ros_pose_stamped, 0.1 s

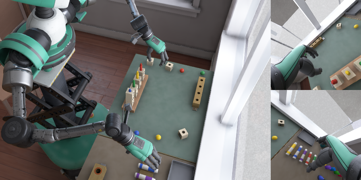R 602 -358 192, 0 0 -100, 100 0 0, 96, tips 15 -12 123, 21 106 124, 4 106 125, -13 107 122, -28 104 102. L 511 166 178, 0 -1 -100, -99 12 0, 46, tips 15 -16 125, 24 -77 126, 7 -77 126, -10 -40 66, -22 -39 59. Base. Camera 708 -805 1157, -19 60 -78, 95 31 1
right_pose: {position: {x: 0.6018, y: -0.3576, z: 0.1920}, orientation: {x: 0.706, y: 0.709, z: -0.003, w: 0.001}}
right_gripper: {position: 0.0960}
right_thumb: {thumb_x: 0.0150, thumb_y: -0.0120, thumb_z: 0.1231}
right_index: {index_x: 0.0211, index_y: 0.1057, index_z: 0.1242}
right_middle: {middle_x: 0.0040, middle_y: 0.1063, middle_z: 0.1253}
right_ring: {ring_x: -0.0125, ring_y: 0.1067, ring_z: 0.1216}
right_little: {little_x: -0.0281, little_y: 0.1044, little_z: 0.1022}
left_pose: {position: {x: 0.5112, y: 0.1659, z: 0.1784}, orientation: {x: 0.665, y: -0.747, z: 0.003, w: 0.001}}
left_gripper: {position: 0.0457}
left_thumb: {thumb_x: 0.0152, thumb_y: -0.0162, thumb_z: 0.1246}
left_index: {index_x: 0.0241, index_y: -0.0769, index_z: 0.1258}
left_middle: {middle_x: 0.0066, middle_y: -0.0770, middle_z: 0.1260}
left_ring: {ring_x: -0.0101, ring_y: -0.0403, ring_z: 0.0661}
left_little: {little_x: -0.0216, little_y: -0.0390, little_z: 0.0595}
base: {forward: 0.0000, left: 0.0000, turn_left: 0.000}

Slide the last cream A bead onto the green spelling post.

right_pose: {position: {x: 0.6017, y: -0.3579, z: 0.1923}, orientation: {x: 0.706, y: 0.709, z: -0.003, w: 0.001}}
right_thumb: {thumb_x: 0.0149, thumb_y: -0.0120, thumb_z: 0.1231}
left_pose: {position: {x: 0.5316, y: 0.2173, z: 0.1718}, orientation: {x: 0.655, y: -0.756, z: -0.001, w: -0.001}}
left_gripper: {position: 0.0456}
left_thumb: {thumb_x: 0.0152, thumb_y: -0.0160, thumb_z: 0.1246}
left_index: {index_x: 0.0240, index_y: -0.0770, index_z: 0.1258}
left_ring: {ring_x: -0.0102, ring_y: -0.0406, ring_z: 0.0661}
left_little: {little_x: -0.0214, little_y: -0.0391, little_z: 0.0595}
